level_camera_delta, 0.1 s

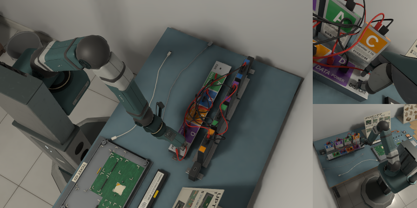R -9 1379 503, 13 99 6, 81 -7 -58, 7, tips 15 30 124, 16 61 125, 6 44 72. Base. Camera 1431, -7 89 45, 100 7 0

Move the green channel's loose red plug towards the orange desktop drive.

R497498494494492504507t500498500i499507500m500500502 B500500500
